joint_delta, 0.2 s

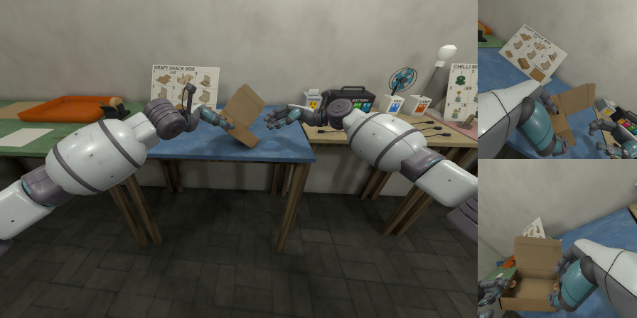R joints 102 41 -58 67 122 -45 19, 970 -164 907, -11 92 -38, 99 10 -5, 35, tips 22 27 153, 29 90 154, 6 75 154. L joints 99 40 -58 103 40 -48 109, 908 20 942, 30 -83 -47, -92 -38 7, 39, tips 22 -17 153, 21 -99 154, 8 -54 93. Torso joints 273. Base. Head -2 36. Camera 267 -4 1238, 81 -3 -59, -4 -100 0

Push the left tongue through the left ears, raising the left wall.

R500500500500500500500493t499504500i500496500m500495500 L500500500500500500500499i500500500m500500499 B500500500
